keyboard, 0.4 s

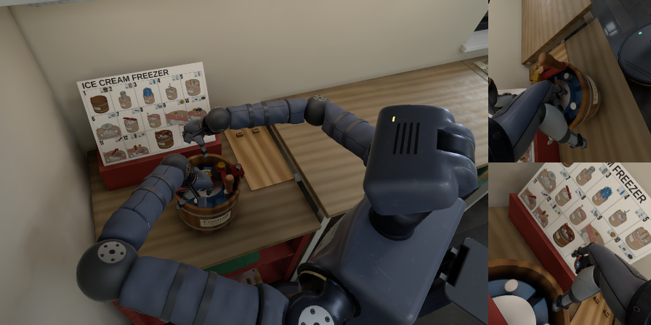R -122 847 741, -2 100 0, -71 -1 71, 69, tips 15 -11 123, 15 104 124, 6 44 74, -10 40 66, -21 39 60. L -101 833 511, -29 96 -5, -73 -25 -64, 69, tips 15 10 123, 15 -104 124, 6 -44 74, -9 -40 66, -21 -39 60. Base. Camera 1063, 5 78 62, 100 -6 0

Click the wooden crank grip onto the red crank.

R> x1 L> f12
